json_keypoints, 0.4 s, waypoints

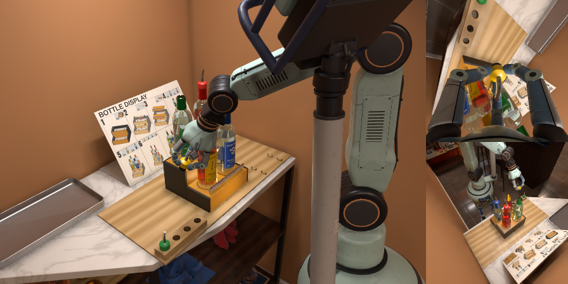R 360 249 255, 41 19 -89, 88 17 44, 23, tips 0 -18 145, 18 10 146, -18 11 146. Base. Camera -332 705 806, 67 -54 -51, -63 -78 -1
{"arm": {"points": [310.5, 225.9, 362.5, 340.4, 245.5, 245.9, 378.7, 252.7, 265.0], "thumb": [0.0, -18.0, 145.2], "index": [17.7, 10.3, 146.2], "middle": [-17.9, 10.5, 146.1]}, "base": [0.0, 0.0, 0.000]}

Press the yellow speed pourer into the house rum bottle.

{"arm": {"points": [338.3, 160.6, 426.9, 374.4, 182.1, 312.4, 412.0, 189.2, 334.0], "thumb": [0.0, 11.0, 126.3], "index": [-21.7, -12.7, 111.8], "middle": [22.1, -10.5, 112.1]}, "base": [0.1, 0.0, 0.000]}
